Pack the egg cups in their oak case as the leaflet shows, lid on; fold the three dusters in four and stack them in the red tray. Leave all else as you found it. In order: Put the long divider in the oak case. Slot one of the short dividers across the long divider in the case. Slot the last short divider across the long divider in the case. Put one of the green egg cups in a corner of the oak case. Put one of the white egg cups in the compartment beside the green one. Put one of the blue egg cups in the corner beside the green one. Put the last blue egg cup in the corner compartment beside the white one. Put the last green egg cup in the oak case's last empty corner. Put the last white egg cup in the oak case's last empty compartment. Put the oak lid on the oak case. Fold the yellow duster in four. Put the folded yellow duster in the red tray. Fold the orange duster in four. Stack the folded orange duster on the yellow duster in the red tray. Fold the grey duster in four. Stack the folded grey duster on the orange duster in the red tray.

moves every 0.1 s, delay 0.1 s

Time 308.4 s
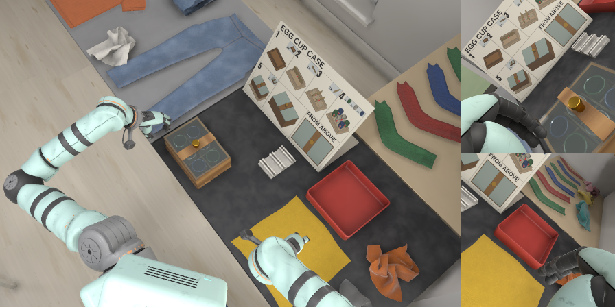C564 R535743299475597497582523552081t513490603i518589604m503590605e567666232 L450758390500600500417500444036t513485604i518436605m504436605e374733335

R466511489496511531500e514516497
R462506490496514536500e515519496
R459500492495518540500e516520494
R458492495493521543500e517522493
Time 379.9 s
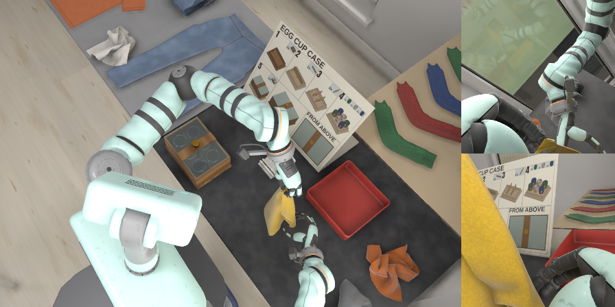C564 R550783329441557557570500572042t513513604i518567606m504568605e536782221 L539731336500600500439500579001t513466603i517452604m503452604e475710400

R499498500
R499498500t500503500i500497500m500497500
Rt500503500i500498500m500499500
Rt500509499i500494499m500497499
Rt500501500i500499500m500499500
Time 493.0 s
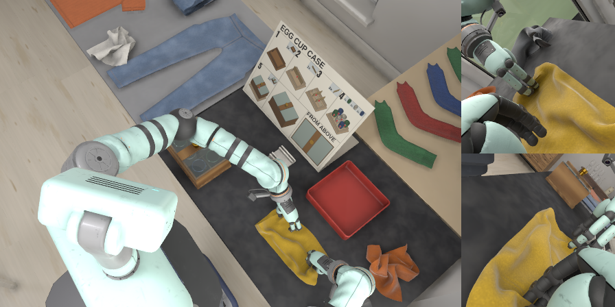C564 R567802302498600503439496579000t512534604i518546605m504547605e540761227 L548797334502600497436503577040t513487605i518435605m504434605e469737384

L499506500
hold
hold
hold
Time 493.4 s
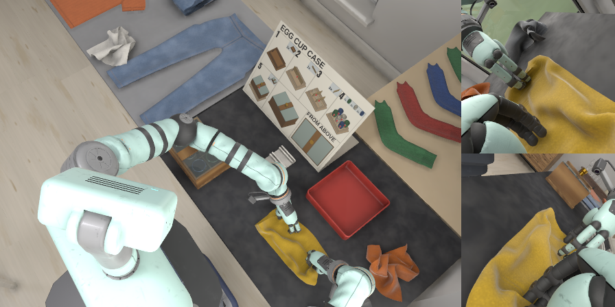C564 R567802302498600503439496579000t512534604i518546605m504547605e540761227 L548802334502600498436503577040t513487605i518435605m504434605e469740382

hold
R499499500499500500500 L499499500
R499500500 L499500500
R499500500
hold
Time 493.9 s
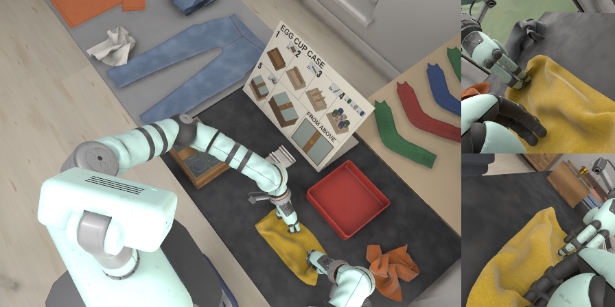C564 R567802302498600502439497580000t512534604i518546605m504547605e540761227 L548802334502600498436503577040t513487605i518435605m504434605e469740382

R499500500 L498500500
R499499499t502515494i499489496m500495498 Lt500501500i500499500
R500498499t501507497i500495498m500498499 L498499501
R501498498t501497500i500503500m500503500 L498499502
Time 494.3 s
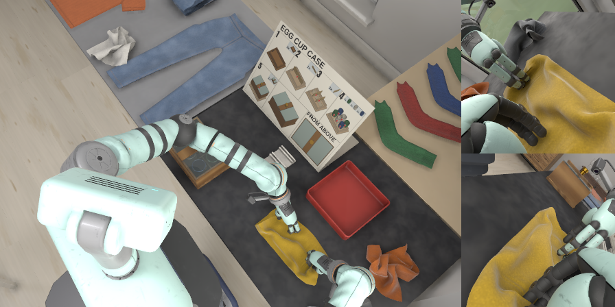C564 R567802302498600502439497580000t512534604i518546605m504547605e540761227 L548802334502600498436503577040t513487605i518434605m504434605e469740382

Rt500493500i500506500m500505500 L498500502
R500498498t500492501i500507501m500506501 L498500501t500501500m500499500
R500498498t500493501i500506501m500505501 L498499501
R500498498t500494500i500505500m500504500 L497499502t500502500i500499500
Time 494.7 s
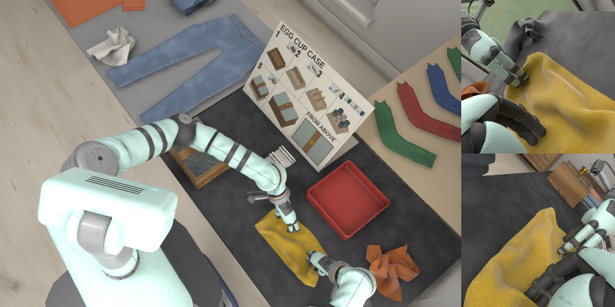C564 R568802301498600502439497580014t512526604i518553606m504553605e540760227 L547803335502600498436503577041t513487605i518434605m504433605e468740382

R500498498m500503500 L497500502
R501498498t500496500i500503500m500503500 L497500502t500502500i500499500
R501498498m500503500 L497500502t500503500
Rt500497500i500504500m500504500 L497501502i500499500m500499500
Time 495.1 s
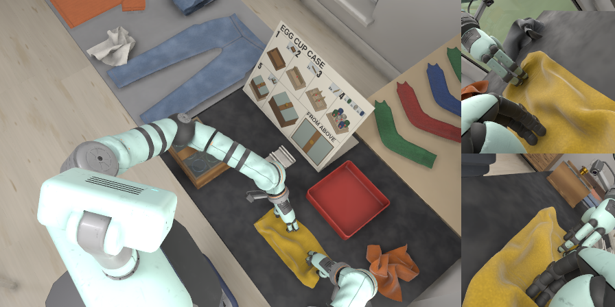C564 R569802300498600502439497580021t512522604i518556606m504556605e541760226 L547803335503600498436503577042t513487605i518433605m504433605e468740383

R500499499 Lt500504500
R500499498t500496500i500504500m500504500 L497501502i500499500m500499500
R500498498 L497501503t500505500
R500498499t500496500i500503500m500503500 L497501503t500505500i500499500m500499500
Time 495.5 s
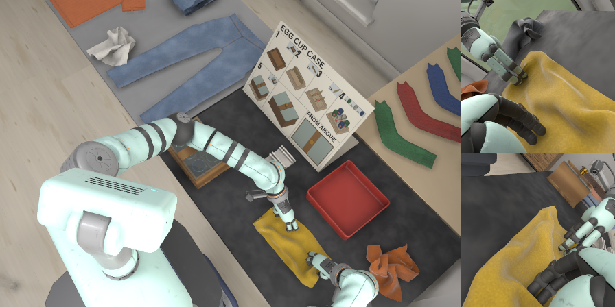C564 R569802299498600502439497580030t512518604i518560606m503561605e541760226 L546803336502600498436503577044t513489604i518432605m504432605e467740383

R501498499 L497501503t500505500
R501498498t500496500i500504500m500503500 L497501502t500505500i500499500m500499500
L497501502t500505500
R500499499t501496500i500504500m500504500 L497502502t500505500i500499500m500499500
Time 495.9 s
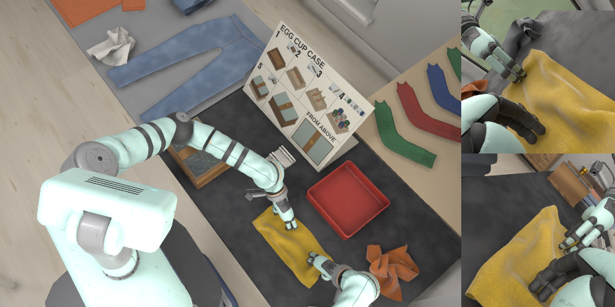C564 R570802299498600502439497580036t512515604i518564606m503564605e541760226 L546803337502600498436503577046t512490604i518431605m504431605e467740384

R500499498 L496502503
hold
Rt500499500
L498501501
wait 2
R499494500m500499500 L498497500499500500500t500501500i500501500
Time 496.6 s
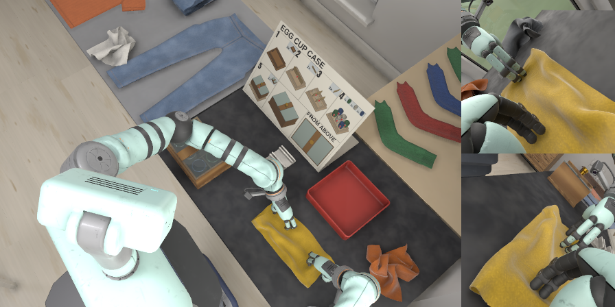C564 R570802298498600502439497580042t513512604i518567606m503567605e541760225 L545803338502600498436503577048t512491604i518431605m504430605e466740384

R499489500500500499500 L498492500t500498500i500502500m500503500
R500485502 L498486499499501500500t501493500i500504500m500502500
R500483504 L497482498t501487499i500507499m500504499
R500485508 L496484494t500498500i500501500m500501500
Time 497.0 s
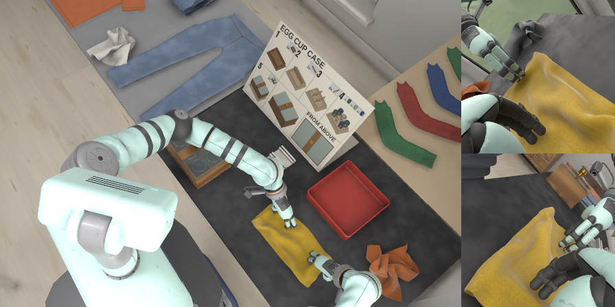C564 R570798299499600502439497579042t513512604i518567606m503567605e542759224 L545800337502600497437504577045t513490604i518433605m504432605e466739385

R500488514 L494487489
R501489517 L492490486
R501490517 L491491485
R501491517 L490491484
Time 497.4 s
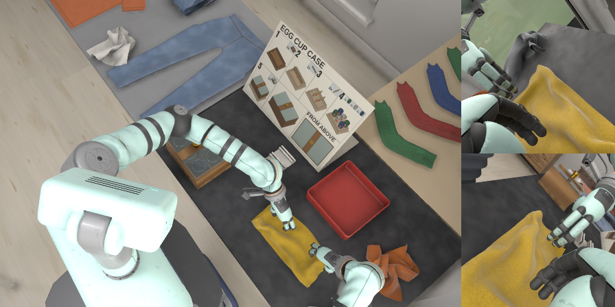C564 R571793304498600502439497580042t513512604i518567606m503566605e546756228 L543795333502600497437504578041t513487604i518434605m504433605e466736387

R500492517 L490491484
R497494517 L492493484
R495497516 L494495484
R492501515 L498498484
